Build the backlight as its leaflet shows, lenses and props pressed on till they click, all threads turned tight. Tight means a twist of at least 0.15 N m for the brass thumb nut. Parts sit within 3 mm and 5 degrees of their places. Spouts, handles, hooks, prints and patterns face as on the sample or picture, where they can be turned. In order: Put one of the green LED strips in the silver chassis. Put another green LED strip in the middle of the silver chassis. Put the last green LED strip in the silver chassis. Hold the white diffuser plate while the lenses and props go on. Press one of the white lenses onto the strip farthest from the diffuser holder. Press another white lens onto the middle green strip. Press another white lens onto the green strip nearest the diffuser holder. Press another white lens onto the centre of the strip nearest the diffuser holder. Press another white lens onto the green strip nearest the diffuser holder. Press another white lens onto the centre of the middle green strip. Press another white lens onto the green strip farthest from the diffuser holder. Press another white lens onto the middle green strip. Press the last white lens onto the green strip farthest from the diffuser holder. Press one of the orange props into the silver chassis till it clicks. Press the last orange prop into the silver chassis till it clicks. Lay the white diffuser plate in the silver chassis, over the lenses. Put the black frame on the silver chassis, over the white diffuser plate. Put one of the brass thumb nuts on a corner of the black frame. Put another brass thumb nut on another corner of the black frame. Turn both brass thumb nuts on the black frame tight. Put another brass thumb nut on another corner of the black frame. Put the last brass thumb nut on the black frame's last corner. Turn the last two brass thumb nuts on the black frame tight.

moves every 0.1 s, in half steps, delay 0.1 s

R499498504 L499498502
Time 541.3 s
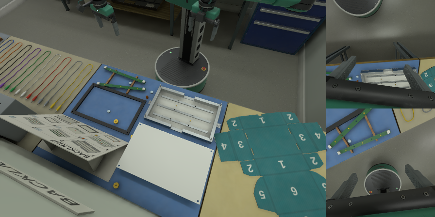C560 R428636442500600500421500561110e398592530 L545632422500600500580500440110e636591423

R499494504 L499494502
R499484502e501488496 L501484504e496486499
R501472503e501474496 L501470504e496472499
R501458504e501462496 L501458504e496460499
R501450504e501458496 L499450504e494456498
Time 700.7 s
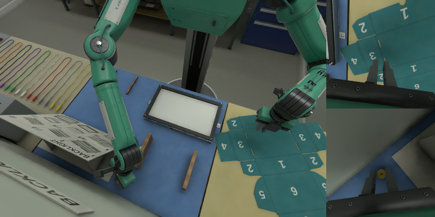C560 R448686266463588472440500580016e446599362 L600667313500600500593500463012e668635372

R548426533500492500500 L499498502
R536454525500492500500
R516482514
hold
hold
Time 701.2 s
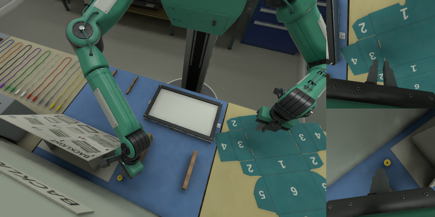C560 R457674271464588470436500577000e437588364 L600667313500600500593500463012e668635372

hold
hold
R499496508501506498534
R496502511501516496500
R479540506505530491500
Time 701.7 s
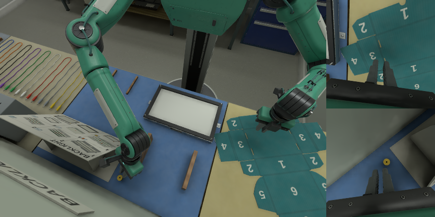C560 R456674272464589472439501579021e437588364 L600667313500600500593500463012e668635372

R463580498508540490500
R461590496506536489500
R470570494503526492500
R483538501
R495512503500504500500
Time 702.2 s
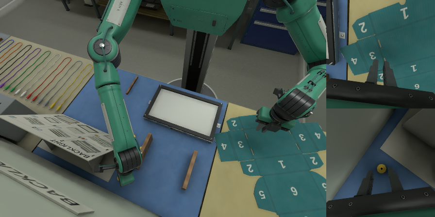C560 R449692270466593486463500593034e448601362 L600667313500600500593500463012e668635372

hold
hold
R495508503
R491518501
R491522501
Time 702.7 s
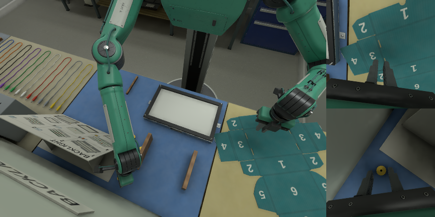C560 R448694270465593486464500593034e451603362 L600667313500600500593500463012e668635372

R491518501497500501500
R493510502
hold
hold
R501496504500500500466
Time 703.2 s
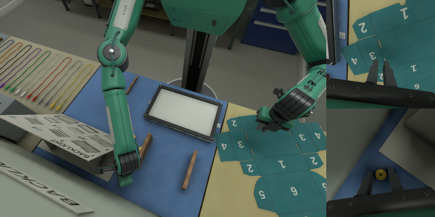C560 R446697270465593486464501593034e454606362 L600667313500600500593500463012e668635372

hold
hold
R499498504
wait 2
R510470508
R521444513
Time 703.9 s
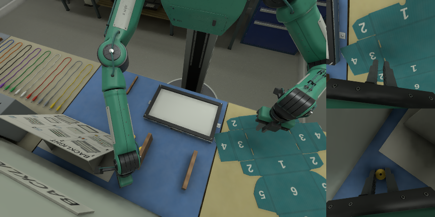C560 R446697270465593486464500593022e454606362 L600667313500600500593500463012e668635372

R525422514
R530418516
R536416518501496498500
R546424521501490498500
R567442528500476500500
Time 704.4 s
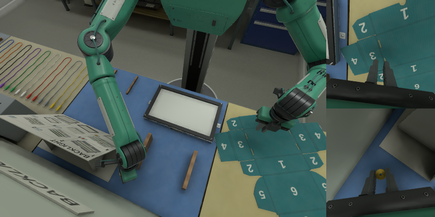C560 R454679273465593485463501593022e442593362 L600667313500600500593500463012e668635372

R591464536500460500500
R608486544502446501500
R618498545502436501500
R624502547500434500500
R625502550501434498500
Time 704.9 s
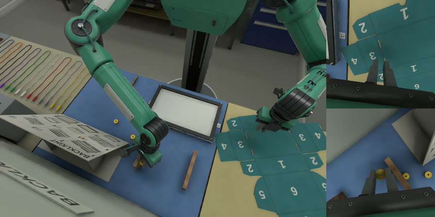C560 R478671282473592473430500572022e437586363 L600667313500600500593500463012e668635372

R625504550501434498500
R625504550500434500500
R625504550500434500500
R624502551500434500500
R624502551501434498500
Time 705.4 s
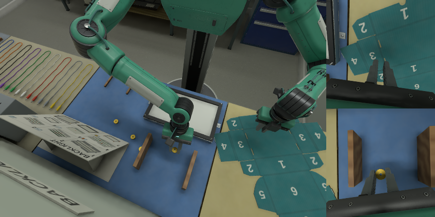C560 R512673294493592462402500519022e443585360 L600667313500600500593500463012e668635372

R624502553501434498500
R620504552500436500500
R614504550500440500500
R592506539500450500500
R567508526501464498500
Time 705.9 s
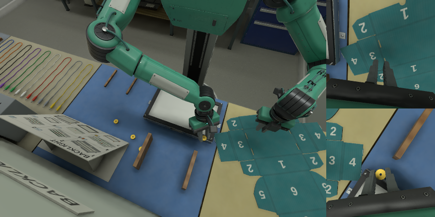C560 R544674307515592465408500461022e456585356 L600667313500600500593500463012e668635372

R535504516501482498500
hold
hold
R497498501
hold
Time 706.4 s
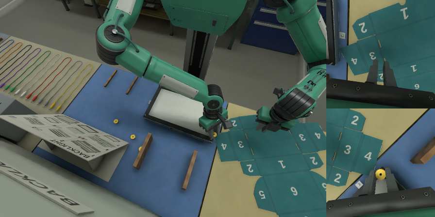C560 R553675310521592468415500447022e461586355 L600667313500600500593500463012e668635372

hold
hold
hold
R499498502
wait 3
R498516499499498502500
R498532499
R499538502
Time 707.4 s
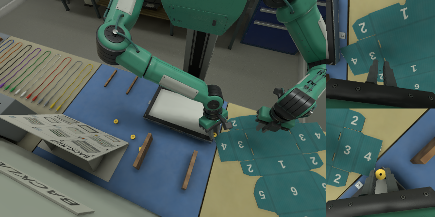C560 R553677310520593468416500446022e461587355 L600667313500600500593500463012e668635372

R499532502
R499522502
R499516502
R497514503
R497512503
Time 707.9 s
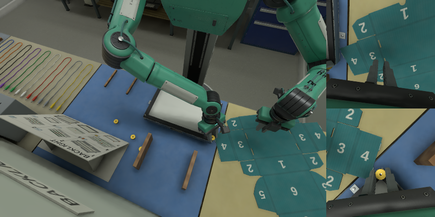C560 R553685310520593468416500446022e463592355 L600667313500600500593500463012e668635372

hold
R499500502
hold
hold
R499498502
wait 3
R499498502500500500514
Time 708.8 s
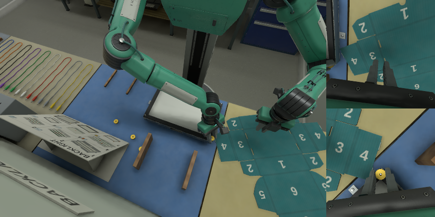C560 R553686310520593468416500446022e464593355 L600667313500600500593500463012e668635372

hold
hold
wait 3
L497492503500498500523
L493474502500492500500e507482479
R496490505 L485468501500480500500e511468466
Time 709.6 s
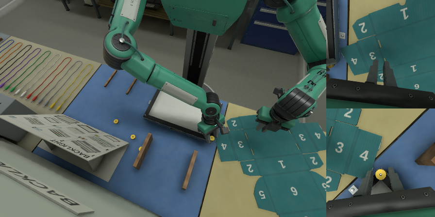C560 R553686310520593468416500446036e464593355 L600666313500600500593500463018e668635372

R492472512 L472486501500460500500e505468460
R477458518500502500500 L458508501500444500500e493480458
R455460517504506501500 L449516500502432501500e483490456
R424468513508510503500 L446516499502426501500e478496457
R391478511511514504500 L446518499500426500500e471506461
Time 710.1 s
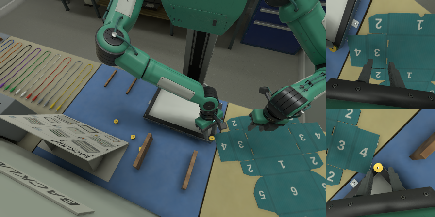C560 R548680312519593469415500448036e458588356 L592665313500600500600500501035e668629362

R371484508515516505500 L446518499500426500500e467514466
R360488509517518506500 L445518501499424502500e461520472
R358488508517520506500 L446516499499424502500e458522475
R358488510515520507500 L446518499500426500500e452528478
R360486509515518507500 L448518500502426501500e452528480
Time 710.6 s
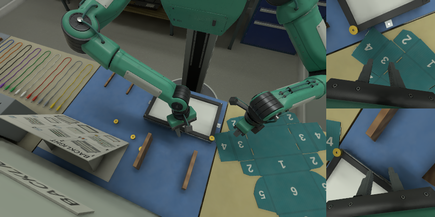C560 R515676314511597479408502461036e435580363 L578670312500600500576500564035e659633353

R358486510517518506500 L448518500500424500500e447536489
R358486508517520506500 L448518500500424500500e437548498
R358488508517520506500 L446518499500424500500e430554507
R367490509515518507500 L446518499500426500500
R382500507513516506500 L448516500500428500500
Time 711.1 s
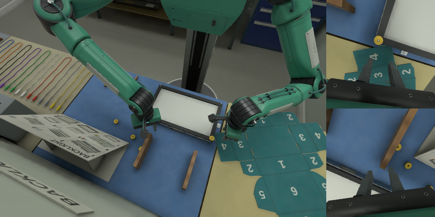C560 R478673316504600492402502478036e416574377 L564676311500600500518500598035e644643351

R411518509511512504500 L454518500500436500500
R448538506 L466524499499450502500e444540524
R478552503501502503500 L479524499497468501500e463530522
R496558501 L491514501498486499500e482514511
R500558500
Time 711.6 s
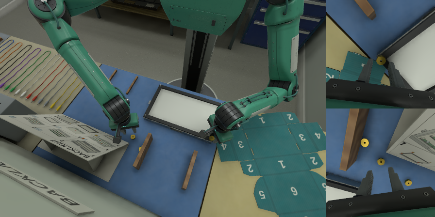C560 R458679317501600499401501487036e410577382 L553682310500600500468500595035e629654357

R500556500 L501498503500500500500
R501546503500500500500
R501524503
hold
hold
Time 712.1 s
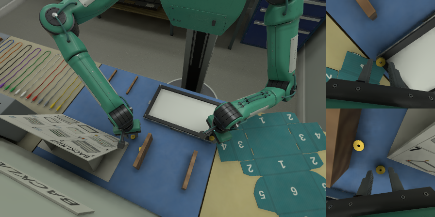C560 R458692317500600500401500487036e413585381 L553682310500600500467500594035e628655357

hold
hold
hold
L502498501
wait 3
R501510504
R500522506500502500500
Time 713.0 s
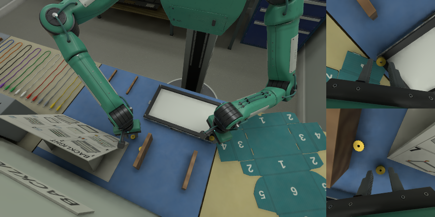C560 R458692317500600499401500487036e413585381 L553682310500600500467500594035e629654357

R502528507
R501524504
R501514503
hold
hold
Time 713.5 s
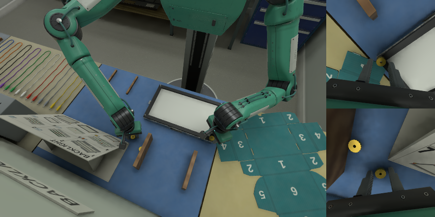C560 R458698318500600500401500488036e414589380 L553682310500600500467500594035e629654357

R499498502500500500465
hold
hold
hold
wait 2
R503478505500498500500
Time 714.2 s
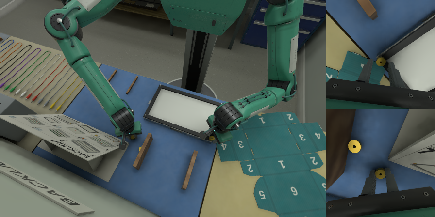C560 R458698318500600500401500488021e414589380 L553682310500600500467500594035e629654357

R505460510500492500500
R516450528500478500500
R526454549500462500500e485460508
R538452565500446500500
R543448575500438500500
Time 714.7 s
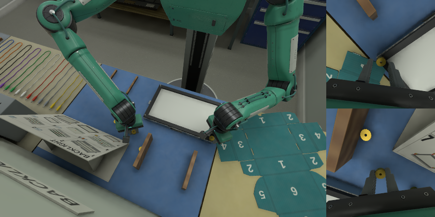C560 R461689323500600499404500473021e411582382 L553682310500600500467500594035e629655357

R544446578500438500500
R541450573500440500500
R534464557502452501500
R524482542502466501500
R513492523502482501500
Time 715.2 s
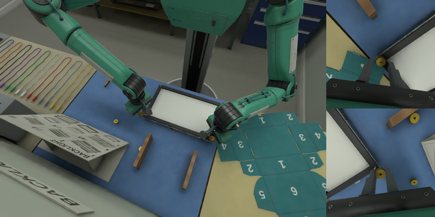C560 R472677341500600499431499428021e407572386 L553682310500600500467500594035e629655357

hold
hold
hold
R502516501499500497500
R502534501
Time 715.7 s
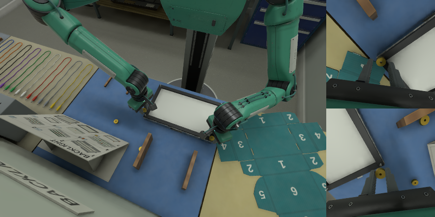C560 R473676343500600500437500423021e407571385 L553682310500600500467500594035e628655357

R499540502
R499532502
R499522502
R501516503
R501514503
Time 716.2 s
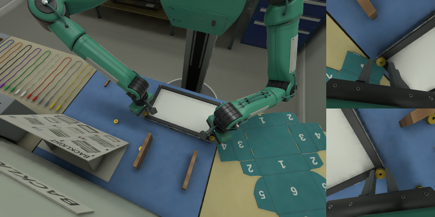C560 R473685343501600499437500423021e408577385 L553682310500600500467500594035e629655357

R499514502
hold
hold
hold
L501510503
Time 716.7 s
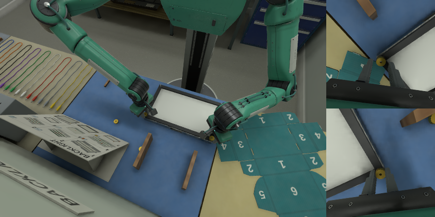C560 R473687343501600499437500423020e408579384 L553682310500600500467500594035e629655357

L501520503
L501524504
L501520503
L501512503
hold
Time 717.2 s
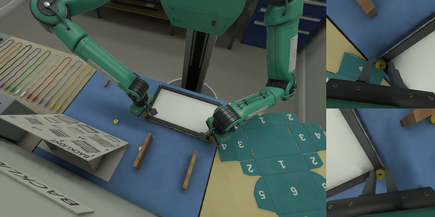C560 R473687343501600499437500423020e408579384 L554687311500600500467500594035e629655359

L499500502
L499498502500500500465
L499498502
hold
hold
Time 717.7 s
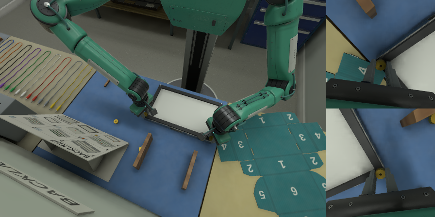C560 R473687343501600499437500423020e408579384 L554688311500600500467500594022e629656359

hold
L500500500
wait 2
R501502503500546500500e499508502 L499500502500546500500
R501502503500594500500 L499500502500594500500
R501502503501616498500 L499500502500614500500
R501502503501616498500 L499500502498614499500e531456451
R499502502501616498500e497526509 L499500502498616499500
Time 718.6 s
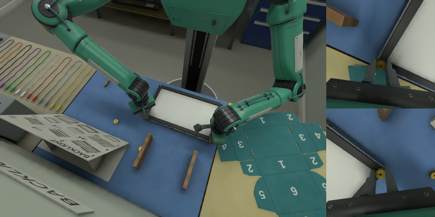C560 R473687343501600499406500465020e407582386 L554688311500600500519500598022e634649353

R500502500501616498500 L499500502500616500500
R500502500501616498500 L499500502500616500500
R499502502501618498500 L499500504500614500500
R499502502501618498500 L499500504500614500500
R499502502501616498500 L499500504500616500500
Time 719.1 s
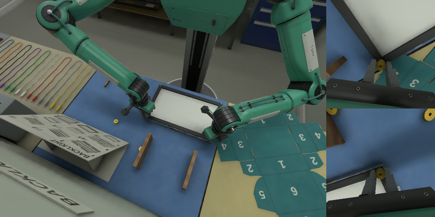C560 R473687343500600499423501563020e405588390 L554688310501600500594499533022e640638342

R499502502501616498500e498530514 L501500504499616502500
R499502502501618498500 L501500504499616502500
R499502502500618500500 L501500504500616500500
R499502502500616500500 L501500504498616499500e502464473
R499502502501616498500 L501500504498614499500
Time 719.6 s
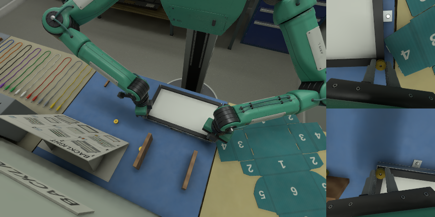C560 R473687343501600499516501599020e404596394 L553688310500600500575500434022e642629335

R499502502501618498500e503528511 L501500503500616500500
R499502502501618498500 L501500503500616500500
R501500503503616499500 L501500503500616500500
R501500503503616499500 L501500503498616499500
R501500503501618498500 L501500503498616499500
